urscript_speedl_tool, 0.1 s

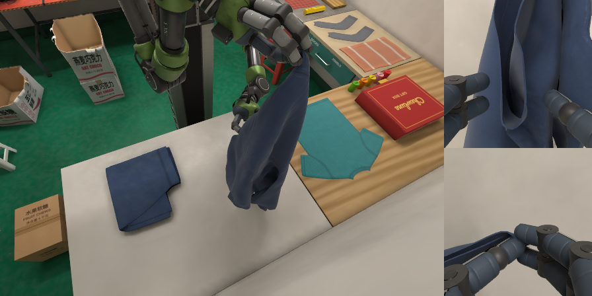R 118 186 266, 71 3 -70, -27 -91 -32, 0, tips 0 -3 144, 12 6 145, -12 5 145. L 127 519 350, 16 -17 -97, -99 -1 -16, 47, tips 0 31 145, 12 -33 146, -12 -33 146. Base. Camera 865, 4 87 50, 100 -5 0

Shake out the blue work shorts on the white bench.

speedl(in_tool([0.000, 0.000, 0.000, 0.00, 0.00, 0.00]), a=5) # right
rq_move(255) # right
set_thumb([0.000, 0.000, 0.000]) # right
set_index([0.000, 0.000, 0.000]) # right
set_middle([0.000, 0.000, 0.000]) # right
speedl(in_tool([0.005, 0.000, 0.008, 0.00, 0.00, 0.00]), a=5) # left
rq_move(150) # left
set_thumb([0.000, 0.000, 0.000]) # left
set_index([0.000, 0.000, 0.000]) # left
set_middle([0.000, 0.000, 0.000]) # left
set_base([0.000, 0.000, 0.00])
